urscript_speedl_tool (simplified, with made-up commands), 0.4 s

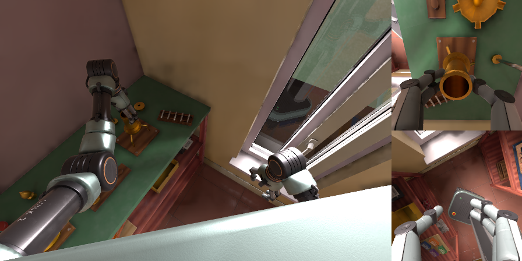R 246 685 185, 1 100 1, 56 0 -83, 51, tips 0 -35 146, 12 33 146, -12 34 147. L -288 604 454, 1 100 0, -81 1 59, 38, tips 0 27 145, 12 -29 147, -12 -26 146. Base. Camera 770, 0 84 54, 100 0 0

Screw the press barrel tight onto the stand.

right: speedl(in_tool([0.001, 0.000, 0.001, 0.00, 0.00, 0.00]), a=5)
right: rq_move(151)
right: set_thumb([0.000, 0.000, 0.000])
right: set_index([0.000, 0.000, 0.000])
right: set_middle([0.000, 0.000, 0.000])
left: speedl(in_tool([0.000, 0.000, 0.000, 0.00, -0.01, 0.26]), a=5)
left: rq_move(210)
left: set_thumb([0.000, 0.019, 0.012])
left: set_index([0.000, -0.014, 0.004])
left: set_middle([0.000, -0.013, 0.007])
set_base([0.000, 0.000, 0.000])
